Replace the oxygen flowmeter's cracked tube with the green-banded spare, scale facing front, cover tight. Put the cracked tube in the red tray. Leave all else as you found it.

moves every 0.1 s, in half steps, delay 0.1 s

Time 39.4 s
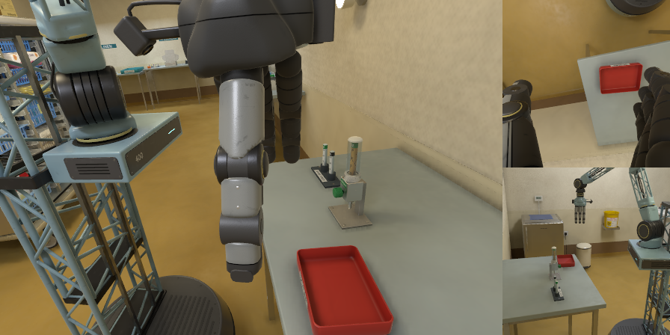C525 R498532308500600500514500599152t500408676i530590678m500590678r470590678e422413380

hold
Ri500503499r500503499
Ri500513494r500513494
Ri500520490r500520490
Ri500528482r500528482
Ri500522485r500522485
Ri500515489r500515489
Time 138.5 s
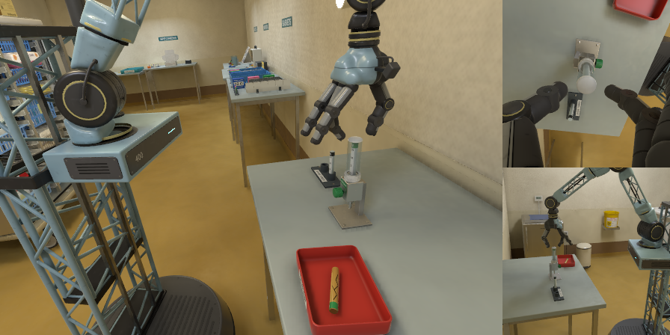C525 R556551403500600500402500480057t500459676i530613666m500539678r470614666e465421435

R500432500i500509493r500508493
R500448500
R500472500r500505496
R500490500
Rr500504496
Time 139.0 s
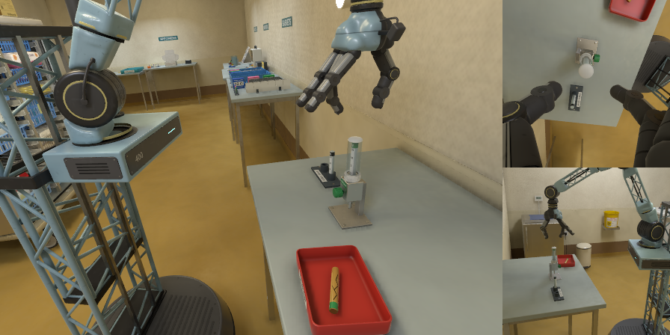C525 R556538403500600500402500480071t500452676i530624657m500546678r470622659e458417435

hold
Rr500501499
hold
hold
hold
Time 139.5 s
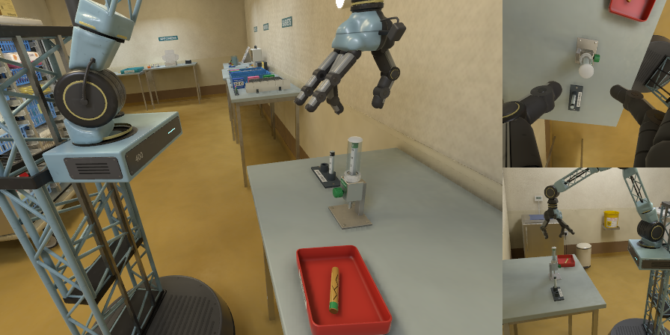C525 R556538403500600500402500480071t500452676i530624657m500546678r470625656e458417435

hold
hold
hold
hold
hold
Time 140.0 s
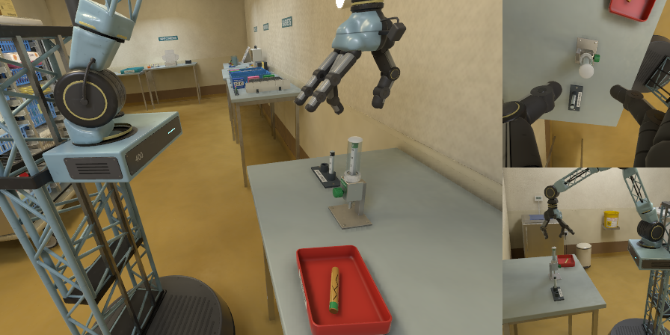C525 R556538403500600500402500480071t500452676i530624657m500546678r470625656e458417435

done
